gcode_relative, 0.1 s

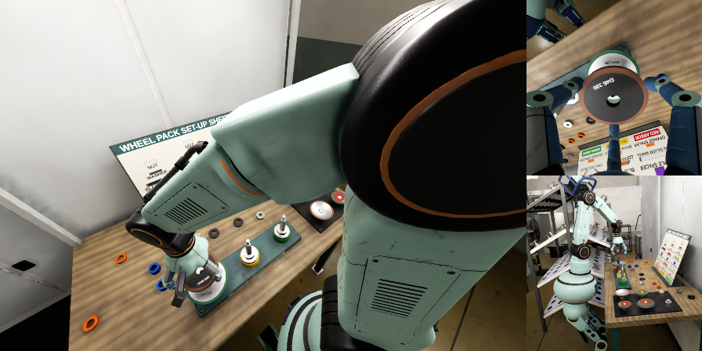R 274 201 1031, 1 0 -100, 84 55 1, 94, tips 0 -56 146, 48 27 147, -47 27 147. Base. Head -36 44. Camera 38 161 1536, 58 -43 -69, -59 -80 0

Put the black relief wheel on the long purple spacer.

G91 G1 X-0.5 Y-0.7 Z-8.0 A0.0 B0.0 C0.0 S78.9
